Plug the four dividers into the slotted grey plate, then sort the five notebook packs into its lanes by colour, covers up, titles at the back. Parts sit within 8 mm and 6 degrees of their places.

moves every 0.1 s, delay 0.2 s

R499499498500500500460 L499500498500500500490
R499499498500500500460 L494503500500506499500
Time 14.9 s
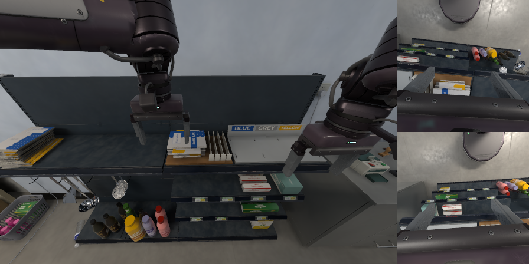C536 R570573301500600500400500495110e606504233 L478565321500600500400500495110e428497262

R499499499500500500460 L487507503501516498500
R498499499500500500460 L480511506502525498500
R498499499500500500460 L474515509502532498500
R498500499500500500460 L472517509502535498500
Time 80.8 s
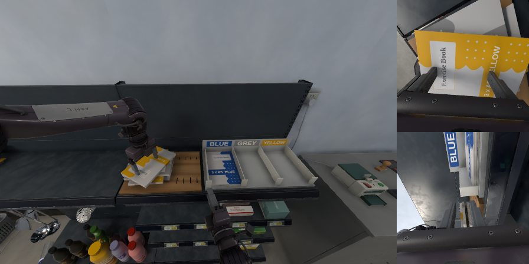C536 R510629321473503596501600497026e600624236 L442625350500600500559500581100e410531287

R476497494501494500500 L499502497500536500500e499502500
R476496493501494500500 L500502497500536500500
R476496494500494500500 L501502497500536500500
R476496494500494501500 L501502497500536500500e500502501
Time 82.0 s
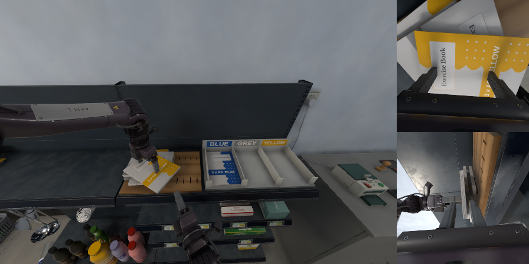C536 R479626317454500589500600500026e583632242 L445625349500600500577500437100e410531286

R480500503 L506502496500531500500
R482500502 L505502496500525500500e500505502
R490499501 L503502498500514500500
L500502499500505500500
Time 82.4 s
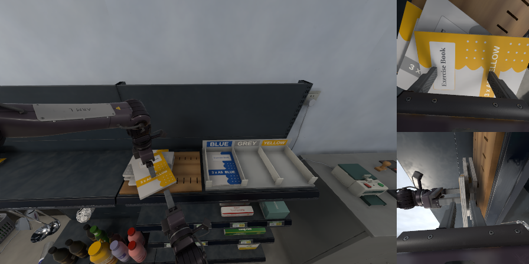C536 R471626318454500589500600500026e576634243 L447625348500600500545500411100e411530287

R501499499
hold
R500500500
R495500504500502500500
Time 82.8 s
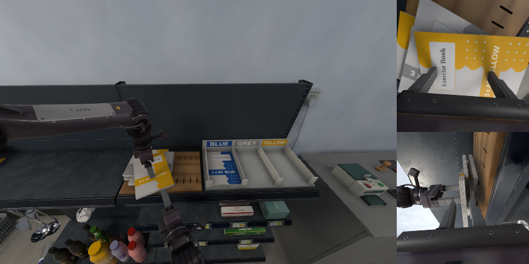C536 R469626318454500589500600500026e573635243 L447625348500600500538500408100e410531287

R491500508500504500500
R490500511500503500500
R492500513
R494500514500501500500
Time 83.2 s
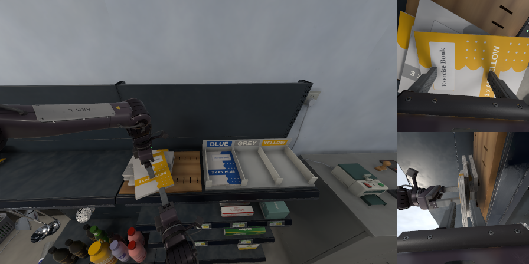C536 R465626322458500591500600500026e567635244 L448625348500600500538500408100e411531287

R495499512
R497499507
hold
hold
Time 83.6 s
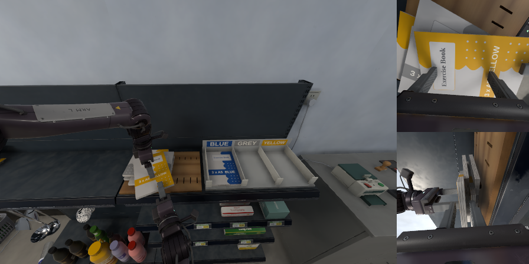C536 R463626327459500591500600500026e564635246 L448625348500600500538500408100e411531287

R501500498500500500474
R501500499
hold
hold
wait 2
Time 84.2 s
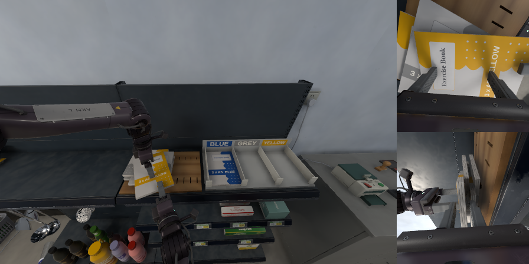C536 R463626327459500591500600500026e563635247 L448625348500600500538500408100e411531287

hold
hold
hold
hold
hold
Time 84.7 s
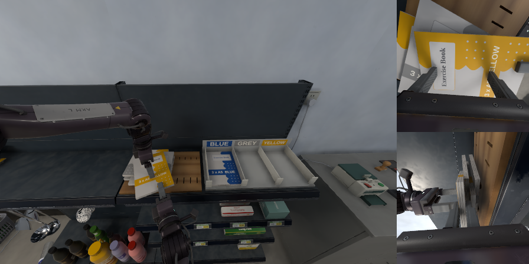C536 R463626327459500591500600500011e563635247 L448625348500600500538500408100e411531287

hold
L501492498
R502498499 L500482500
R506492499 L496476508
R514485500500501500500 L493478514
R531485502501503501500 L492483517
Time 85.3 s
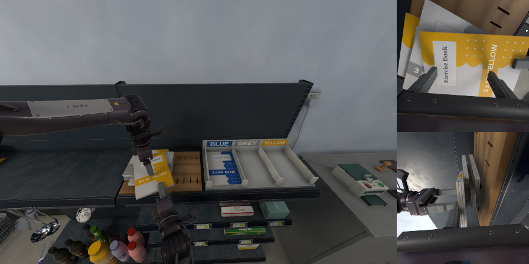C536 R463626327458501591500600500011e564635246 L447620348500600500538500407100e411529285

R548491504501504501500 L493488516
R558494505500505500500 L497493510
R560494505500505500500e546487498
R561496504501505501500e549482498
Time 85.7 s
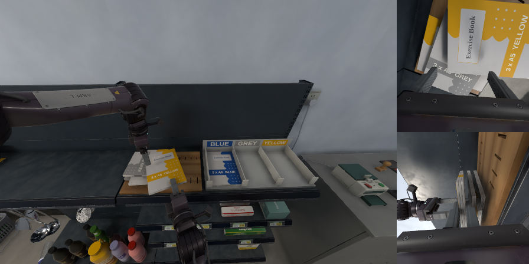C536 R482621329463502593501600498011e579633244 L443614356500600500537500407100e416527287

R563497505501505501500
R565498506500505500500
R566499506500505500500
R567499506500505500500
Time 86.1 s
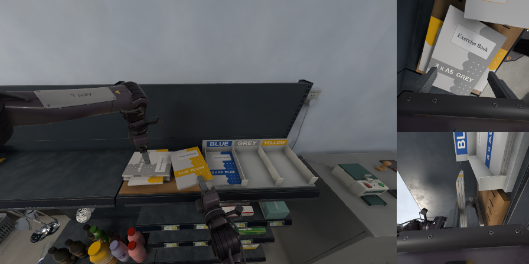C536 R510620332470503595501600497011e602622242 L443613356500600500537500407100e416527287

R567499506500505500500
R566499505501506500500
R566499505501506500500e533444499
R566499506500505500500
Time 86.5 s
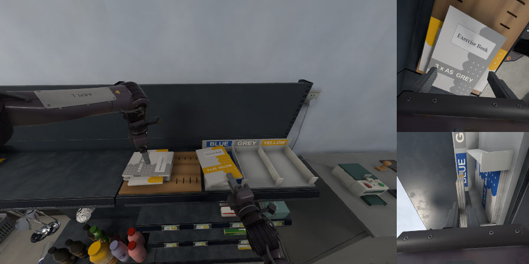C536 R536621334476505597501600495011e618607239 L443613356500600500537500407100e415527287

R566499506500505500500
R566499506500505500500
R566499505500505500500
R566498505500506500500
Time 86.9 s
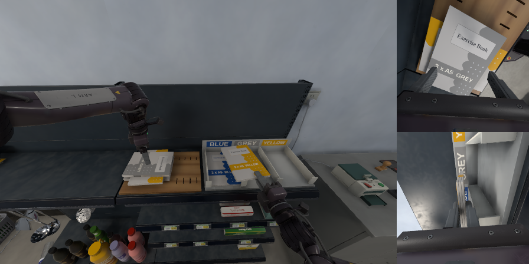C536 R565621337483506598501600495011e630580238 L443614356500600500537500407100e415527287

R565499505500506500500
R564499505500505500500
R560499505500504500500
R548498503501504500500
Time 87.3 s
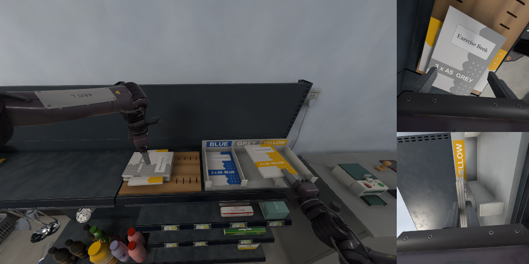C536 R598621341492507599501600493011e632556239 L443614356500600500537500407100e415527287

R533498502501503500500
R516498500
R503498499501501500500
hold
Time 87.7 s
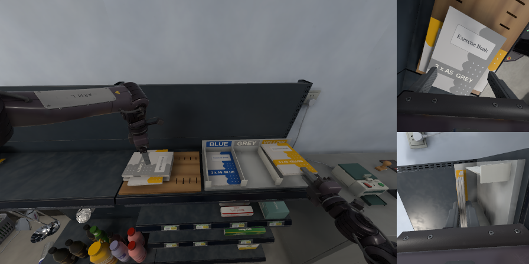C536 R614621342495507600501600493011e631551240 L443614356500600500538500407100e414527287

hold
hold
hold
R498498498
R497498498
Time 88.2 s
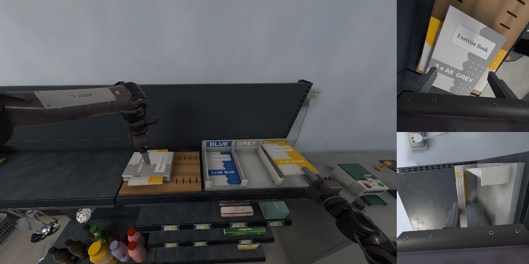C536 R614621343496507600501600493011e632551240 L443614356500600500537500407100e415527287

hold
hold
hold
R499500502502500500500 L498499498500491500500
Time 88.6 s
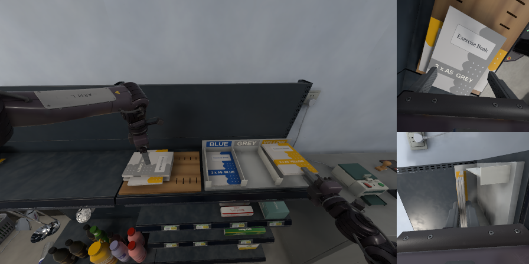C536 R614621342496507600501600493011e632551240 L443614356500600500537500407100e415527287

R499502505 L498499498500481500500
R498506503 L499500499500476500500
R498510500 L499500499500473500500
R499513498 L499500498500472500500
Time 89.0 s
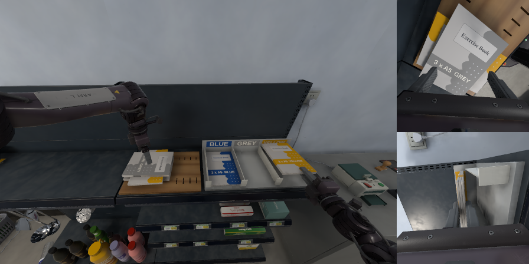C536 R614623344496507600501600493011e632555239 L443614356500600500558500419100e414529287

R500513498 L499499498501472500500e502502502
R499513498 L499500498500472500500e504499501
R499513498 L499499498500472500500
R499511499 L499499498500473500500
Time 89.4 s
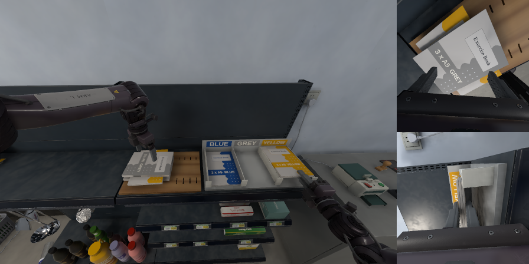C536 R614630344496506600501600494011e632562239 L443614356500600500587500451100e414530288

R498509499 L498500498500473500500e503499500
R498506499 L498500498500475500500
R499503498 L499499498500479500500
L499499499501488500500
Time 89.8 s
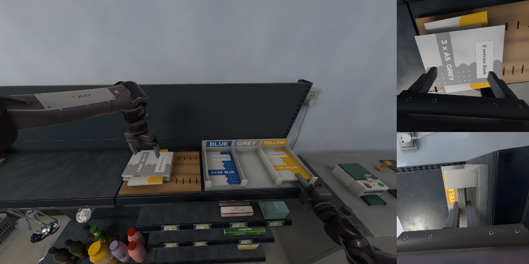C536 R614635344496506600501600494011e632567238 L443614356500600500600500490100e414530287

R499499499 L499500498
hold
hold
hold
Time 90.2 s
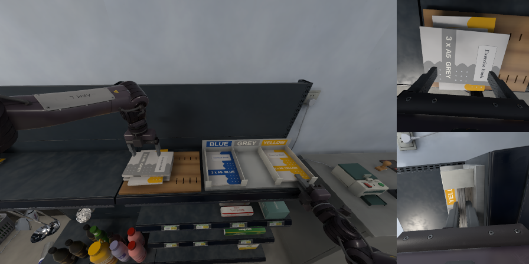C536 R614635344496506600501600494011e632568239 L443614356500600501600500501100e413530288

hold
L498500499
hold
L498499499
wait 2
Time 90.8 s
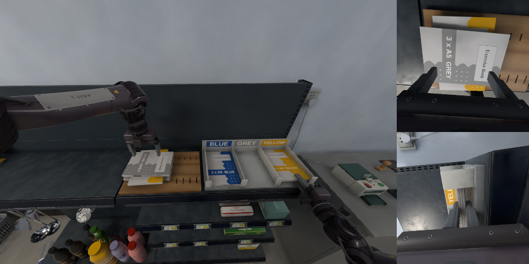C536 R614635344496507600500600493011e632568239 L442614356500600500600500501100e413530288

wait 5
R499499499500500500510
R499499499500500500505
hold
hold
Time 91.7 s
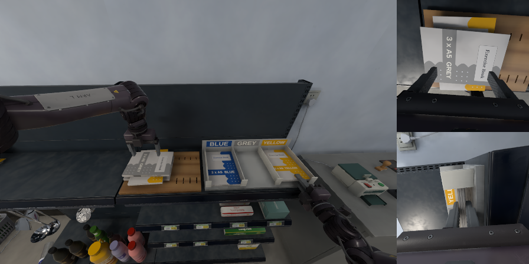C536 R614635344496507600500600493011e632568239 L442614356500600501600500501100e413530288

hold
hold
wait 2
R499501491 L503512500
R500500482 L507523501
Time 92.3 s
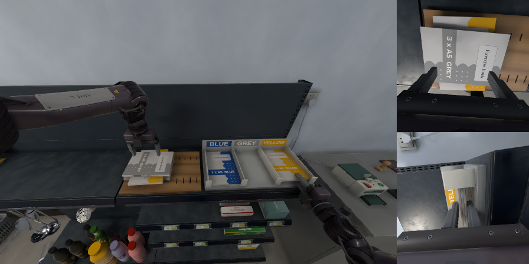C536 R614635345496506600500600494016e632567239 L442614356500600501600500501100e413531288

R500499476 L508526500
R498496473500500500509 L507524499
R486492472501499500500 L503520498
R471493474501497500500 L499514498
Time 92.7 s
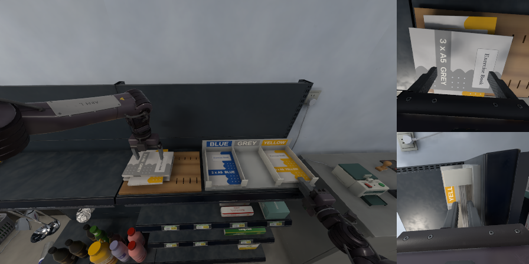C536 R614635337496507600500600493017e632563238 L445623357499600500600501501100e414536290

R452494482501495500500 L498508499
R438496489501494500500 L498503499500498499500
R432497493502493500500 L499503498500490500500
R432497494502493500500 L500503497499481500500
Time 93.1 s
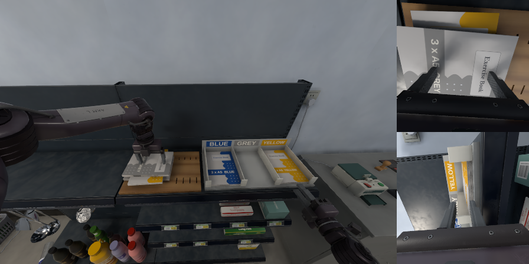C536 R598632328491506599500600494025e632565239 L446628357500600501600500501100e414538292

R432497492501493500500 L500503496500474500500
R432497491501493500500 L500503495500469500500
R432498492501493500500 L500503495500467500500e499505501
R432498492501493500500 L500503495500467500500e501499500
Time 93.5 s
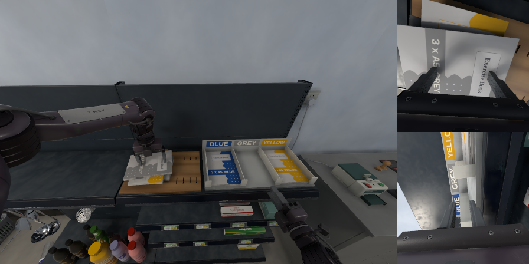C536 R569632325481504598501600496025e630581235 L447628357500600501595500532100e413540292

R432497492501493500500 L500503495500466500500e500500500
R432497491501493500500 L499503494500466500500e498501499
R432498491501492500500 L498503494500466500500e498500499
R432498492501492500500 L498503493500466499500e496503499
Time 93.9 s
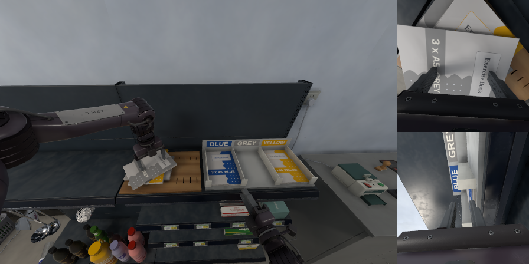C536 R539631322472503596501600498025e621602233 L447628355500600500567500574100e412540292

R432498492501493500500 L498503493500466499500e496501498
R432498491500493501500 L498503493500466500500e497499498
R433498492500493501500 L498503492500467500500
R434499493501494500500e452530510 L498503491500467500500e494502498
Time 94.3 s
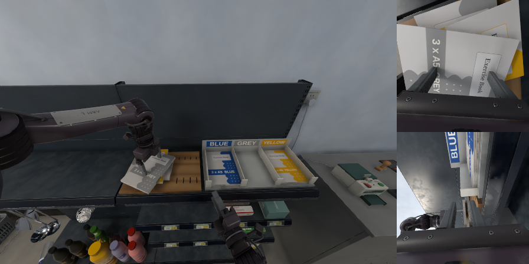C536 R513630318463501593501600499025e609617234 L447628353500600500529500596100e411539291

R437499498501496500500e449526512 L498503491500467500500e495499497
R441499503500497500500 L499503491500467500500e494502497
R454500505 L499503491500472500500e494505498
R468500504 L499503493500478500500e496501498
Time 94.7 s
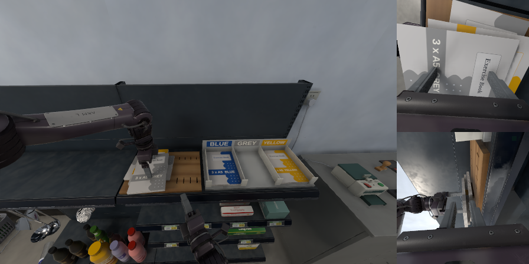C536 R480629317455500589500600500025e581633238 L447628350500600500473500596100e408539289

R484500502 L500503495500488500500
L501503497500496500500
hold
hold
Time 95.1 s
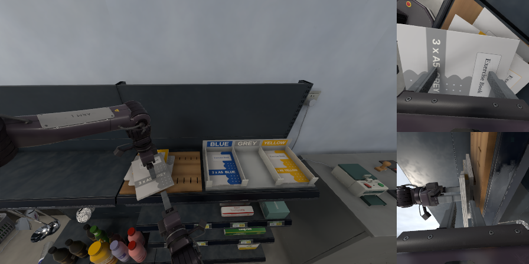C536 R468629318454500589500600500025e573635239 L447628348500600500449500586100e408539288

hold
hold
R502499500
R504500500
hold
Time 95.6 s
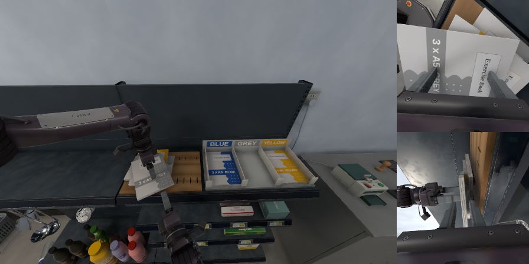C536 R468629318454500589500600500025e573635240 L447628348500600500449500586100e407539288

hold
R500499501
R496500507500499500500
R491500513
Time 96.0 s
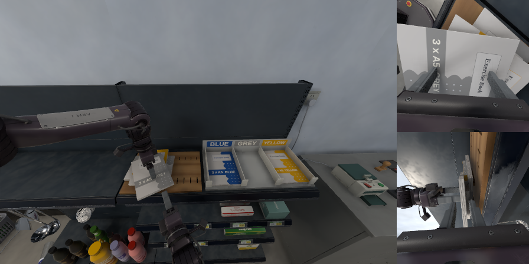C536 R469629319454500589500600500025e573635240 L447628348500600500449500586100e407539288

R490499515500499500500
R492499516
R493500515
R493499513
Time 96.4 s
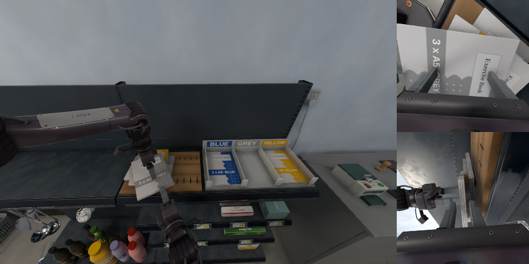C536 R465629324453500588500600500025e570635243 L447628348500600500449500586100e407539288

R497499507
hold
hold
R501500499500500500474
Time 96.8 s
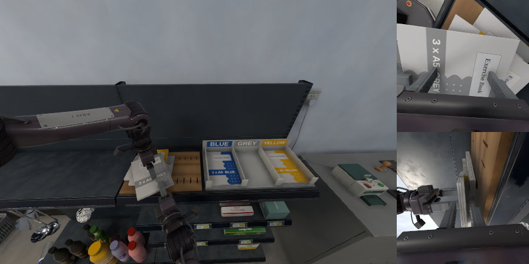C536 R462629329453500588500600500025e567635246 L447628348500600500449500586100e407539288

hold
hold
hold
hold
hold
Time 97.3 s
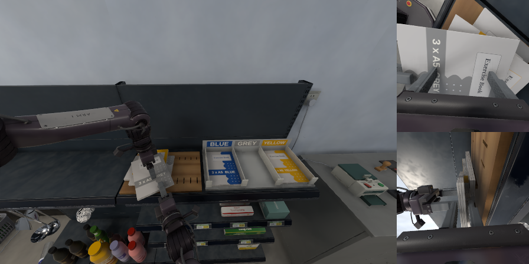C536 R462630329453500588500600500012e567635246 L447628348500600500449500586100e407539288

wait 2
L501491498
R502498499 L501480500e505486497
R505491499 L497473508e511480498
R512484500500501500500 L494473515e515485502
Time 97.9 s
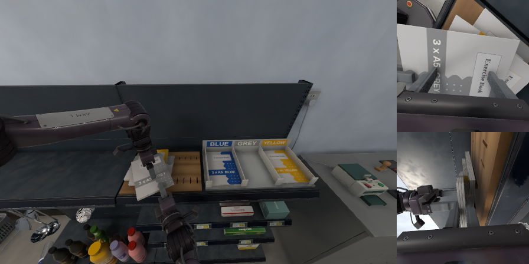C536 R462629329453500588500600500011e567635246 L447625347500600500449500586100e408536287

R528483502501504501500 L493477518
R544487504501506501500 L494482517
R552489505500507501500 L497490510
R555491505500507500500
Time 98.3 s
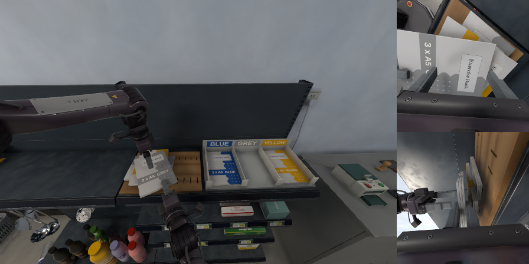C536 R469625329455501589501600499011e571635245 L444616353500600500449500586100e412531287

R557492505500507500500
R559495504500507501500e540484495
R561497505500508501500e543479495 L501499498
R563499506500507500500e542475493
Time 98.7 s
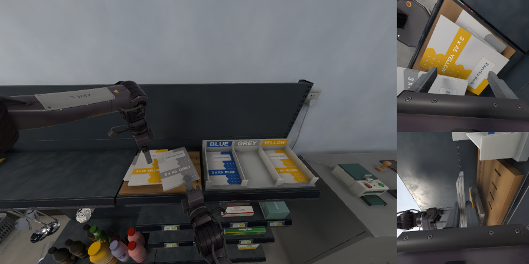C536 R495621332466503594501600497011e591629241 L443614356500600500449500586100e414531288

R564499506500507500500e543471492
R563499506500507500500e540467493
R562499506500507500500e537462495
R562499505500507500500e535458496
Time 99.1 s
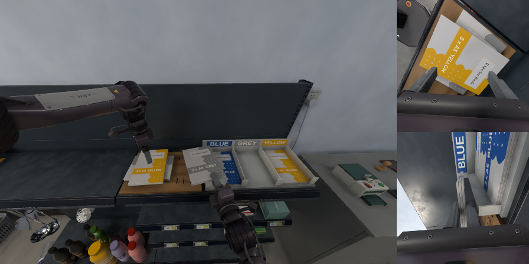C536 R523621335476505597501600495011e610615237 L443613356500600500449500586100e414530288

R563499505500508500500e532456498
R562499505500508500500
R560499505500507500500
R557499505501506500500
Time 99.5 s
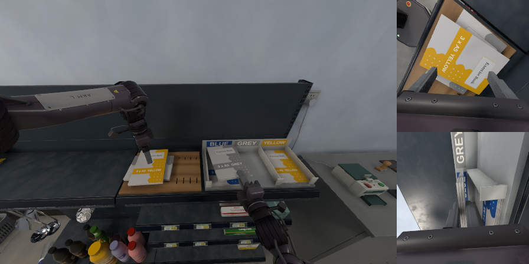C536 R551621339487507599501600493011e625594236 L443613356500600500449500586100e413531288

R545499503501505500500
R531499502500504500500
R515499500
hold
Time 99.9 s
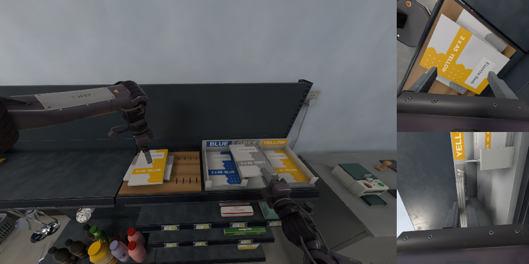C536 R572621341494507600500600493011e630579237 L443613356500600500449500586100e413530288

hold
R498498499502500500500
hold
hold
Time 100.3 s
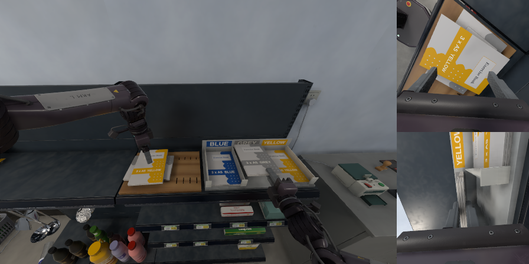C536 R576621341496508600500600492011e631576237 L443613356500600500449500586100e413530288

hold
R499498498
R499499500501501500500
R499501503502501500500
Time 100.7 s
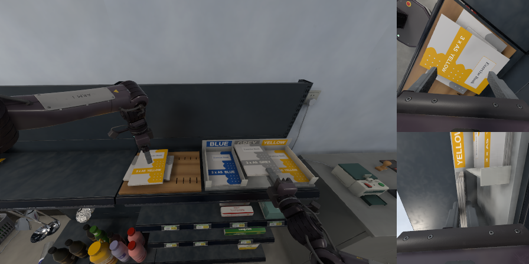C536 R576621341496507600500600493011e631576237 L443613356500600500449500586100e413530288

R499504503
R500509501
R499512499
R499513498
